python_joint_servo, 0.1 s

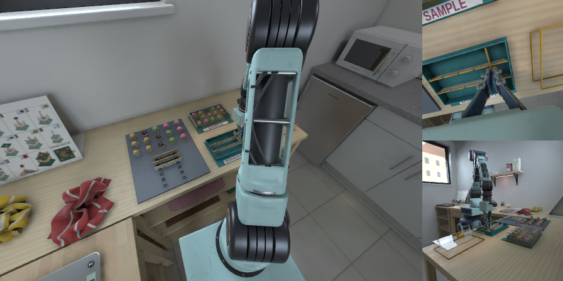R joints 24 32 -5 107 4 41 -37, 449 -228 33, 0 -1 -100, 10 -100 1, 2. Torso joints 393. Base. Camera -7 107 626, 62 -23 -75, -35 -93 0
arm.servo_j([0.420, 0.560, -0.095, 1.870, 0.071, 0.708, -0.651])
arm.gripper.move(0.002)
torso.move(0.393)
base.move(0.000, 0.000, 0.000)

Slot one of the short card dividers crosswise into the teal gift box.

arm.servo_j([0.409, 0.560, -0.101, 1.871, 0.063, 0.706, -0.640])
arm.gripper.move(0.017)
